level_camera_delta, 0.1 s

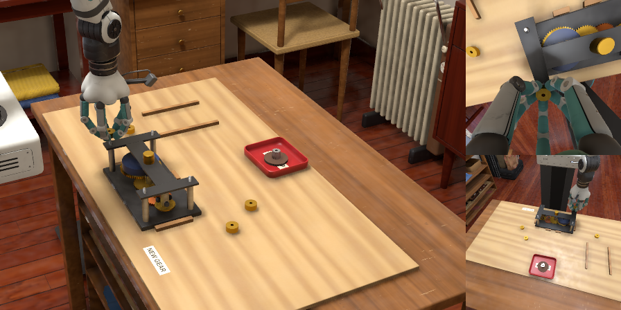R -263 864 1482, 0 100 0, -67 0 -74, 19, tips 0 -18 146, 18 -6 146, 10 14 146, -10 13 146, -17 -5 146. Base. Camera 1748, 1 53 85, 100 -1 0

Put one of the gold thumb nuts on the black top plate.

R501509500500500500485t500522486i468506477m480478480r519478480l531505478 B500500500
